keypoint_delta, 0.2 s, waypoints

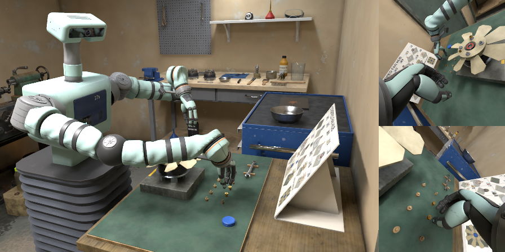R 104 520 920, 0 100 0, 60 0 80, 16, tips 12 25 104, 20 54 105, 6 54 105. L -15 389 1175, 0 100 0, -54 0 84, 16, tips 12 -25 104, 20 -53 105, 6 -54 105. Base. Camera 583, -1 32 95, 100 4 0

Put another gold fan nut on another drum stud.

R499506500500501496505501503t500500500i500500500m500500500 L500500500t500500500i500500500m500500500 B500500500
